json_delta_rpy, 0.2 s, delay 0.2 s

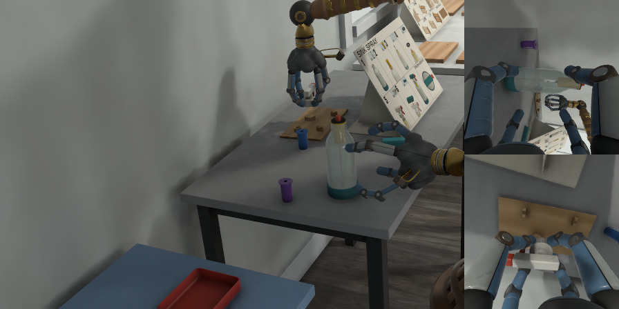R 569 -415 85, 0 0 -100, 91 42 0, 40, tips 0 -29 179, 28 0 178, 1 30 179, -31 1 178. L 513 141 112, 71 -68 -17, 58 42 70, 128, tips 0 74 179, 74 0 179, 0 -74 179, -74 0 179. Base. Camera 832 1551 809, 1 -91 -41, -99 5 -13

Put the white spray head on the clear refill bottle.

{"right": {"position": {"x": 0.1, "y": 32.5, "z": 32.3}, "rotation": {"roll": 0.1, "pitch": 0.1, "yaw": 5.6}, "grip": 0.13}, "left": {"grip": 0.66}}
